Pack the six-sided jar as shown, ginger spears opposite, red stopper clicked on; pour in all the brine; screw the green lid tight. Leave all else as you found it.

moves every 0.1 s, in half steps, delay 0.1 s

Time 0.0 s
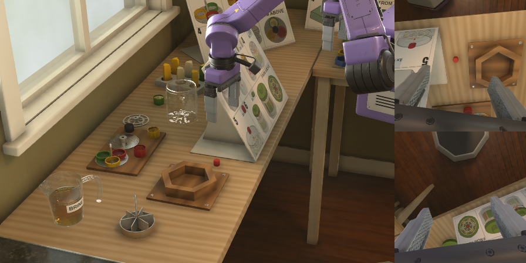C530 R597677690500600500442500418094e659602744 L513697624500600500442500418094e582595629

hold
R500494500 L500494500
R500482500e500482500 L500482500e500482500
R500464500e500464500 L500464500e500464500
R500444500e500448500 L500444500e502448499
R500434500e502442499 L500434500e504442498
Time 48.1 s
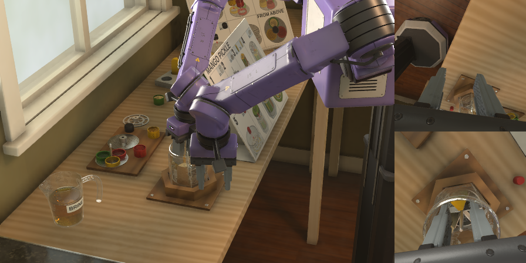C530 R487719606491599511577500564032e517620668 L505701546502598521400500509046e568599511

R520440478
R515428485
R502420504
R489426526500502500500
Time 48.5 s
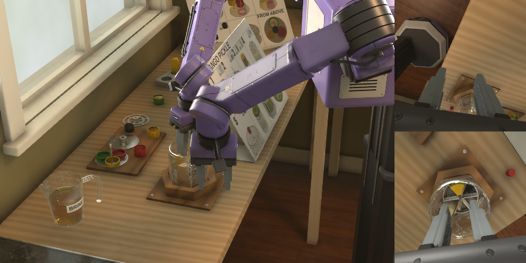C530 R490709604490599511577501564032e519614668 L505701546502598521400500509046e568599511

R475446556499506498510
R457476590499512498500
R444504617499518498500
R436524637498524496500e485496596
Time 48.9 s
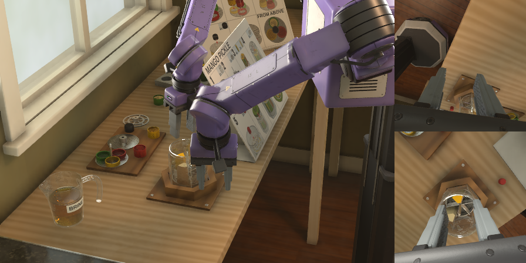C530 R484703615491599510580501561042e517609678 L505701546501598521400500509046e568599511

R440530649496528497500
R446530657496532497500
R460526661496532497500
R478520665496534497500
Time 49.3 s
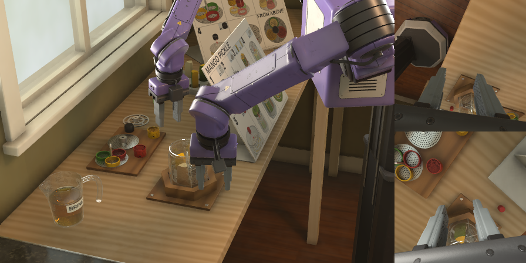C530 R475707639494599509588501547042e516609695 L505701546502598521400500509046e568599511

R499516667496534497500
R519512666496534497500
R532508666496532497500e550478625
R542506663497532499500e561478622
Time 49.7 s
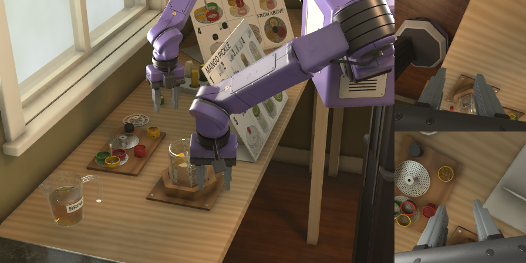C530 R476709665497600507595501530042e520608715 L505701546502598521400500509046e568599511

R547504663497532499500e571482619
R548504662497532499500e580492619
R548504662496532497500e589498614
R548506662496532497500e595506608
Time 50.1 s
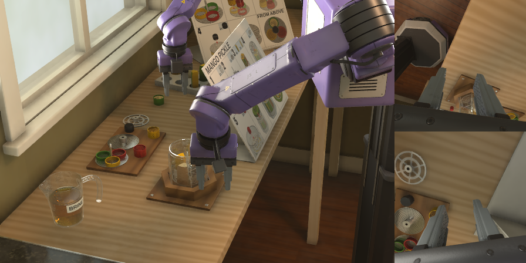C530 R483710690498600505599501513042e532605735 L505701546502598521400500509046e568599511

R548506662496532497500e603512602
R548506662497530499500e608518595
R548504665497532499500e615524587
R549504664497530499500e616530575
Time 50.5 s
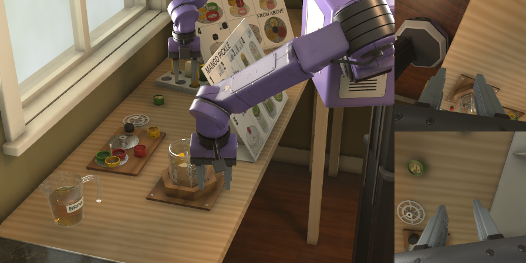C530 R490711716499600503600501496042e549608751 L505701546502598521400500509046e568599511

R549506664497530499500e614530562
R550508661497526499500e598514541
R548508658497522499500e568482514
R546508654499516498500e541456492
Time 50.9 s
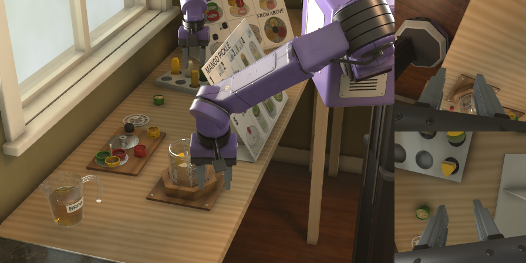C530 R497712741500600499598500481042e565611759 L505701547502598521400500509046e568599511

R540504642502512499500e517446480
R534500622e501452477
R524498589e494464480
R514498553e494478488
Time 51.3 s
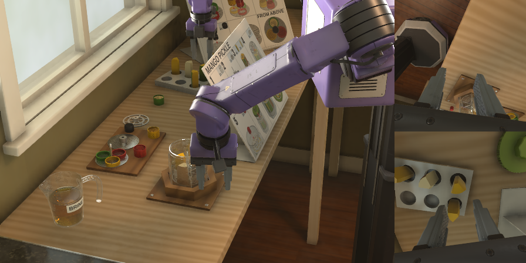C530 R503713760500600499597500477042e567604757 L505701546502598521400500509046e568599511

hold
hold
hold
hold
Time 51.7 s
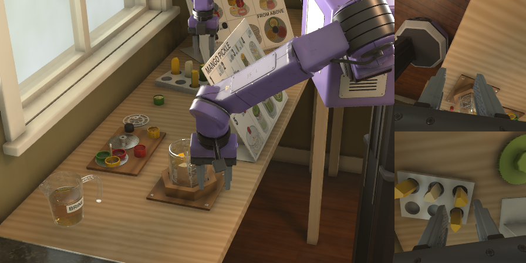C530 R504713763500600500597500476042e567603756 L505701546502598521400500509046e568599511

R497514499500498500500e487502498
R497530499e475506495
R497548499500496500500e468516499
R497556499
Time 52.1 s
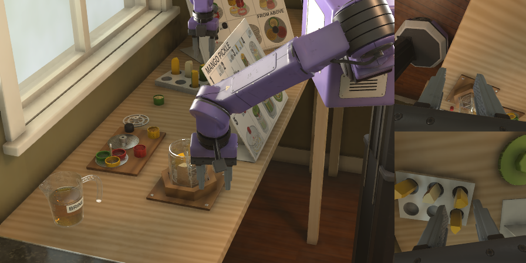C530 R503716763500600500597500477042e564604755 L505701546501598521400500509046e568599511

R499552498
R500544500
R501528502
hold
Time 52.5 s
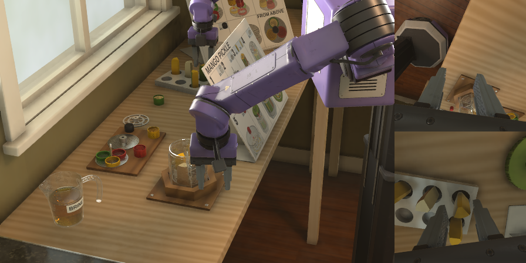C530 R503724763500600500598500478042e561608757 L505701546502598521400500509046e568599511

hold
hold
hold
R500500500500500500482
hold
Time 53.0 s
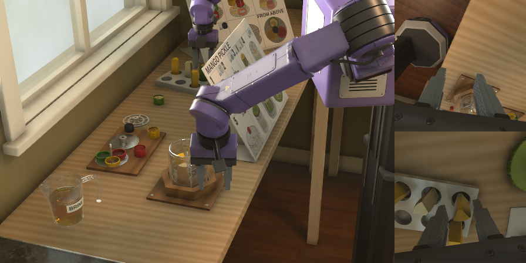C530 R503725763500600500598500478042e561609757 L505701546502598521400500509046e568599511

hold
hold
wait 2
R502478499
R503454496
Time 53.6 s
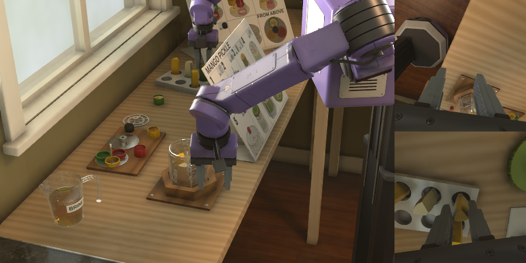C530 R503725763500600500598500478028e561608757 L505701546502598521400500509046e568599511

R513422482500494500500e517428468
R524402460500486500500e516398444
R530402423497470499500e503382419
R525414388497454499500e490386404
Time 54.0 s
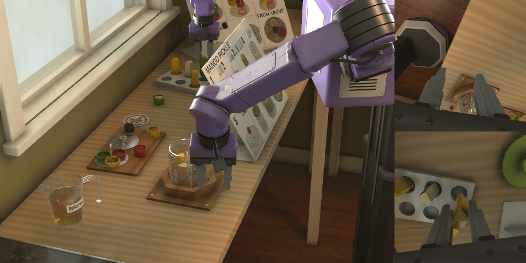C530 R505713760499600500598501482028e563595750 L505701547502598521400500509046e568599511

R504434360495440498500e477410408
R480450346495434498500
R460462341495432498500
R448470340495434498500
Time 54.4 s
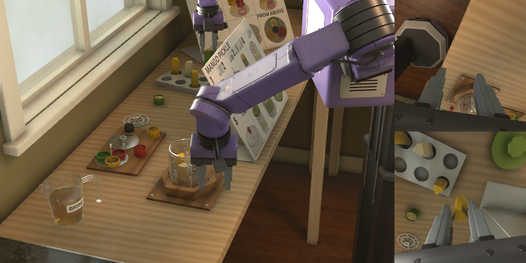C530 R506702740500600499599500512028e560583737 L505701546502598521400500509046e568599511

R446472336495434498500
R449472333495434498500
R454472330495434498500
R459472330494434497500
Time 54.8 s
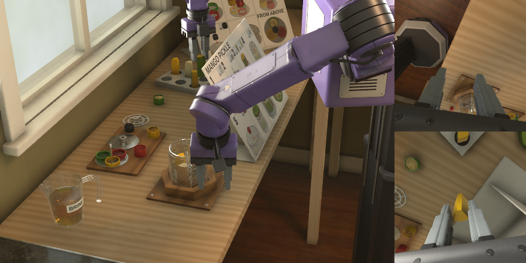C530 R498698715502600497589500546028e552582731 L505701546502598521400500509046e568599511

R461472331494434497500
R461472331494434497500
R461472331494434497500
R463472330496436497500e432516421
